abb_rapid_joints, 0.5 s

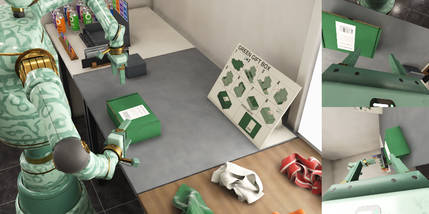R joints 3 81 -65 118 39 49 -114, 310 -243 978, 68 73 -7, -5 -5 -100, 80. L joints 103 27 -115 111 114 -79 108, 396 95 1010, -1 -1 -100, -4 100 -1, 80. Torso joints 411. Base. Camera -36 -1316 1903, 33 74 -59, 91 -41 -1
T_ROB_R: MoveAbsJ [3.4,80.5,-64.5,118.4,39.4,49.1,-113.8], vmax, fine, tool0;
T_ROB_R: g_MoveTo 80.0;
T_ROB_L: MoveAbsJ [103.3,26.6,-114.9,111.3,113.5,-79.5,107.6], vmax, fine, tool0;
T_ROB_L: g_MoveTo 80.4;
Set_torso [411.3];
Set_base [0.0,0.0,0.0];

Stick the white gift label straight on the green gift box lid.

Stop;
